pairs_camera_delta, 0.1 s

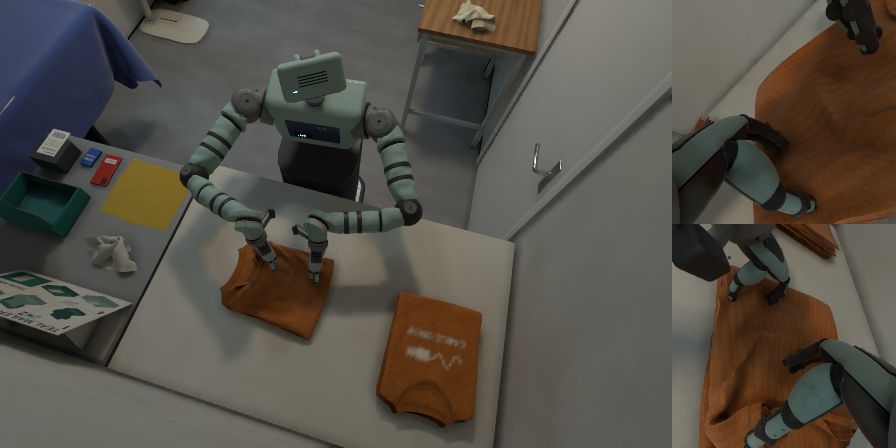R -225 103 1312, -15 18 97, 49 87 -9, 80, tips 13 -7 104, 18 86 105, 3 86 106. L -73 160 1347, -1 41 91, 2 -91 41, 60, tips 13 -3 105, 18 -76 106, 3 -76 105. Base. Camera 1315, 1 -42 -91

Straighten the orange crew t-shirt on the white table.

R: position x=+0 y=+0 z=+0 grip=-1 thumb thumb_x=+0 thumb_y=+0 thumb_z=+0 index index_x=+0 index_y=-1 index_z=+0 middle middle_x=+0 middle_y=+0 middle_z=+0 | L: position x=-1 y=+1 z=+3 grip=+1 thumb thumb_x=+1 thumb_y=+1 thumb_z=+0 index index_x=+0 index_y=+0 index_z=+0 middle middle_x=+0 middle_y=-1 middle_z=+0 | base forward=+0 left=+0 turn_left=+0.0
